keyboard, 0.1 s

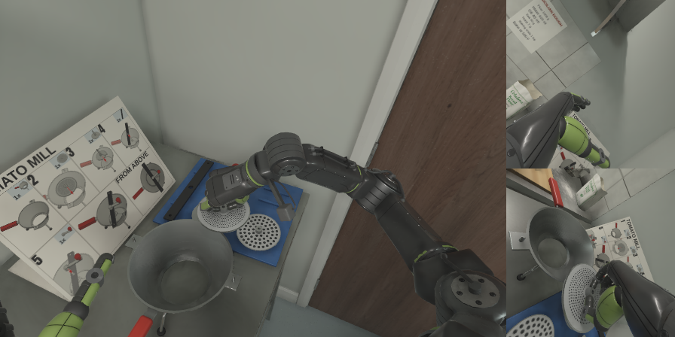R -31 559 460, -9 94 32, -97 -1 -25, 5, tips 18 32 106, 18 60 108, 6 45 63, -10 42 56, -22 42 51. L -197 315 171, -13 -12 98, 98 10 14, 96, tips 15 12 123, 21 -106 124, 4 -106 125, -13 -107 122, -28 -104 102. Camera 727, 5 68 73, 100 -7 0

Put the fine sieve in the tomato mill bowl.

R> a14 s19 x5
